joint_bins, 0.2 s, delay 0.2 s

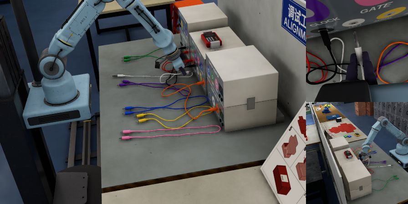R joints 0 40 0 107 2 11 -8, 634 -2 57, 40 1 -92, 0 -100 -1, 11. Torso joints 486. Base. Camera 380 -1637 889, 5 86 -51, 99 -13 -11

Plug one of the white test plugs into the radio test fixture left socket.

125 129 125 125 127 131 128 0 128 128 128 128
